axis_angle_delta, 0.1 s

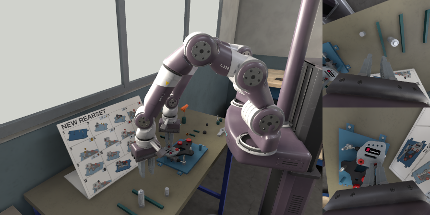R 400 34 75, 0 0 -100, 99 12 0, 9. L 432 277 101, 0 0 -100, 73 68 0, 27. Base. Camera 228 864 623, 23 -89 -39, -97 -25 0

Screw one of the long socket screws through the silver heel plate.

right position: 0.0 0.0 0.0; rotation: 0.00 0.00 -1.00 29.6; gripper: 0.0
left position: 0.0 0.0 0.0
